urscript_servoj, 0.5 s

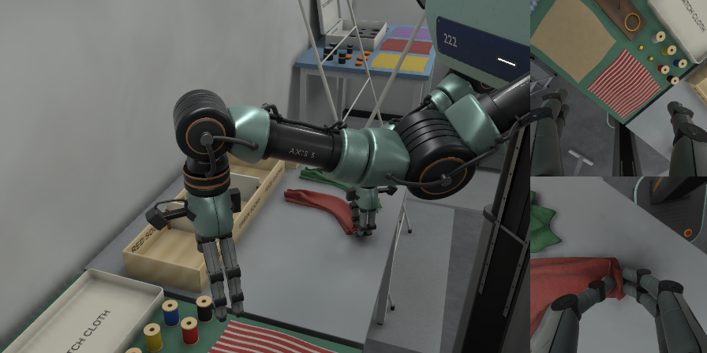R joints -43 6 107 -1 -64 -80, 142 -287 18, -1 -10 -100, 9 99 -10, 9, tips 0 -14 145, 12 13 147, -12 13 147. L joints 45 -17 64 -13 -109 98, 613 97 312, 0 0 -100, 0 -100 0, 126, tips 0 75 145, 12 -74 147, -12 -74 147. Torso joints 940. Base. Camera 733 662 800, -29 -82 -50, -94 34 -1
servoj([-0.7585, 0.1028, 1.8732, -0.0252, -1.1231, -1.3943]) # right
rq_move(236) # right
set_thumb([0.000, -0.014, 0.145]) # right
set_index([0.012, 0.013, 0.147]) # right
set_middle([-0.012, 0.013, 0.147]) # right
servoj([0.7803, -0.2918, 1.1088, -0.2186, -1.9038, 1.7071]) # left
rq_move(0) # left
set_thumb([0.000, 0.075, 0.145]) # left
set_index([0.012, -0.074, 0.147]) # left
set_middle([-0.012, -0.074, 0.147]) # left
set_torso([0.940])
set_base([0.000, 0.000, 0.0000])

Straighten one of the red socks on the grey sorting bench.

servoj([-0.7541, 0.1063, 1.8694, -0.0248, -1.1309, -1.3932]) # right
rq_move(254) # right
set_thumb([0.000, -0.009, 0.146]) # right
set_index([0.012, 0.002, 0.147]) # right
set_middle([-0.012, 0.003, 0.147]) # right
servoj([0.7814, -0.2920, 1.1071, -0.2186, -1.9035, 1.7076]) # left
